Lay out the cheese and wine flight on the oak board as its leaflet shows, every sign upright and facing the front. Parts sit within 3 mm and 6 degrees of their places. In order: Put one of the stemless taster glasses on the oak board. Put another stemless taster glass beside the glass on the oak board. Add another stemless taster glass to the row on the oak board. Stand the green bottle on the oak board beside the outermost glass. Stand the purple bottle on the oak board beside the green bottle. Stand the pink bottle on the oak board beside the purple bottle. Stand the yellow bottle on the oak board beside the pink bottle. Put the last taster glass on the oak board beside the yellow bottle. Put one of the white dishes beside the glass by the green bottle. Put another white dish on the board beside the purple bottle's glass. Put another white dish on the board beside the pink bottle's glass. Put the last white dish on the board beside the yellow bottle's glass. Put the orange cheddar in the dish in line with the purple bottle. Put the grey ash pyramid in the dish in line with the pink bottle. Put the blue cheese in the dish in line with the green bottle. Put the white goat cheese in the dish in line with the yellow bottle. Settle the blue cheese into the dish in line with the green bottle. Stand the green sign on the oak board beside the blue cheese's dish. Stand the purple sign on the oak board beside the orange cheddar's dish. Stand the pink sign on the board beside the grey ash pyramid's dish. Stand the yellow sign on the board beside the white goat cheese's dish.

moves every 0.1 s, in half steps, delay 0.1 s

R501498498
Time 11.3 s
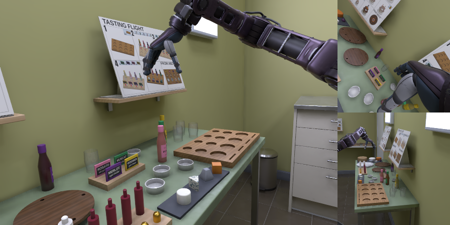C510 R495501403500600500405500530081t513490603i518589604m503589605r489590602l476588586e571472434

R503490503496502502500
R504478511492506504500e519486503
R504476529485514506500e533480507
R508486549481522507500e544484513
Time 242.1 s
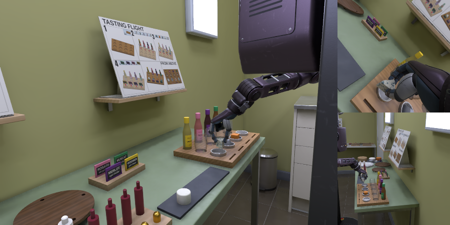C510 R547563445500600500412500548018t513523605i521554605m506553605r492535547l482535542e632500444

R561486598501520499500
R561486601501520499500
R562488600500522500500
R561488598500522500500e524460495
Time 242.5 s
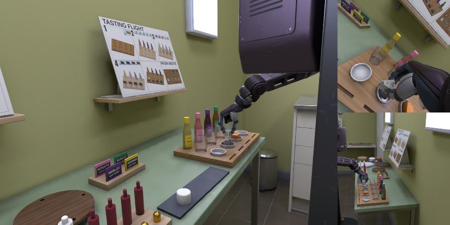C510 R558560462500600500419500558018t513523605i520554606m506553605r491536547l482535542e640490442

R562488600500522500500e518462498
R561486601501522499500
R561490601501522499500
R562496600501520499500
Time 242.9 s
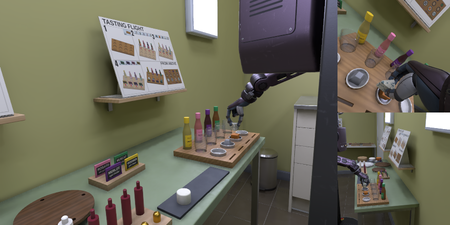C510 R570558482500600500428500570018t513523605i520554606m506553605r491536547l482535542e643484442

R561506598500520500500
R552520587501520501500
R542534572503518500500
R528544543501514499500
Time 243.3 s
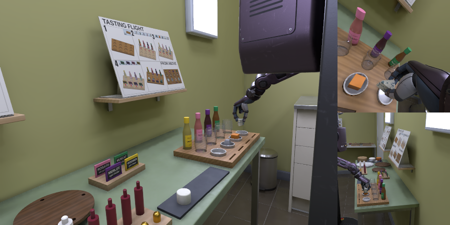C510 R582560500499600500438500579018t513523605i520554606m506553605r491536547l482535542e640485444

R514546520
R503532503501504499500
hold
hold
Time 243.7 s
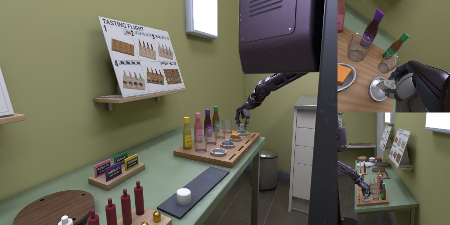C510 R585568505500600500443500582018t513523605i520554606m506553605r491536547l482535542e637489445

hold
hold
hold
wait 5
R500506497499500501500
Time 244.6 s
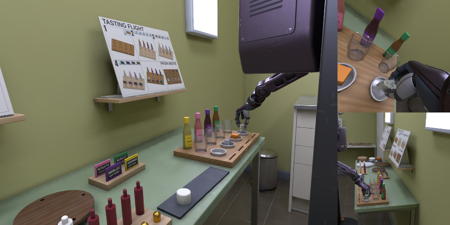C510 R585568505500600500443500582018t513523605i520554606m506553605r491536547l482535542e637489445

R499512499499498501500
R499518499
R499520499
R500518497
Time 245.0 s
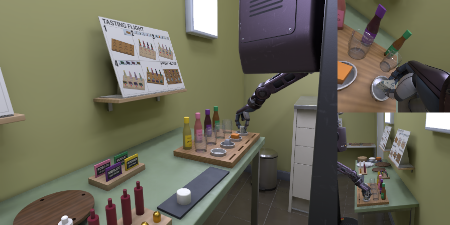C510 R585571505500600500442500581018t513523605i520554606m506553605r491536547l482535542e636490445

R500514497
hold
R497502497
hold
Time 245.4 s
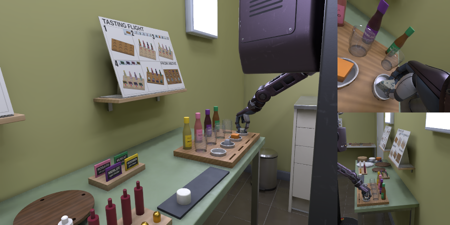C510 R585573505500600500442500581018t513523605i520554606m505553605r491536547l482535542e635491445

hold
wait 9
Rt500513496m500496498
hold
hold
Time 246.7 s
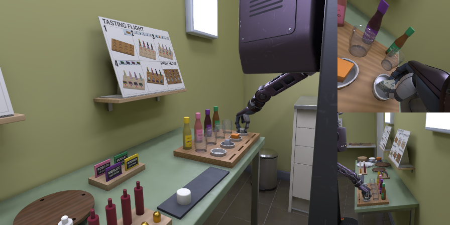C510 R585573505500600500442500581018t513523605i520554606m505553605r491536547l482535542e635491445

hold
hold
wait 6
Rt502512497i498491497
hold
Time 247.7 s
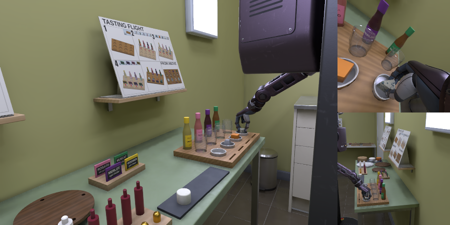C510 R585573505500600500442500581018t512523604i520554606m505553605r491536547l482535542e635491445

hold
hold
hold
hold
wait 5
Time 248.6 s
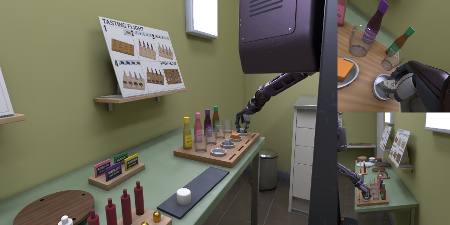C510 R585573505500600500442500581018t513523605i520554605m505553605r491536547l482535542e635491445

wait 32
Rt502510497i498494498m500497499
R499498499t501503500i499498500m500499500
R500496497t500499500i500501500m500501500
R500492497t499497500i500503500m500503500
R499478496t500495500i500505500m500506500
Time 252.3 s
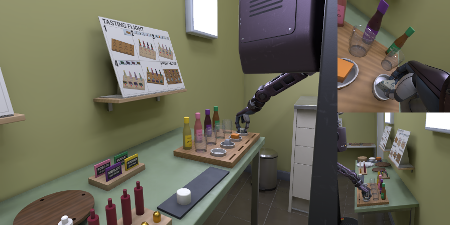C510 R585573505500600500442500581021t513521605i520555606m505554605r491536547l482535542e636491445

R497460494t500490499i500512499m500512500r500498502l500499503
R491444483500492500500t500493500i500509500m500510500r500499503
R481438468500484500500t500496500i500505500m500506500r500498506l501498505
R465444444500478500500l500499502
